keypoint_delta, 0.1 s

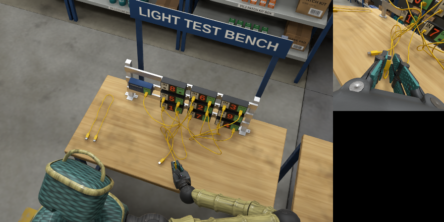R 103 1693 730, -23 49 84, 96 -2 27, 16. Base. Camera 2591, 3 84 54, 100 -3 0

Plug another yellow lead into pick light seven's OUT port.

R478515490562484525555485506 B500500500
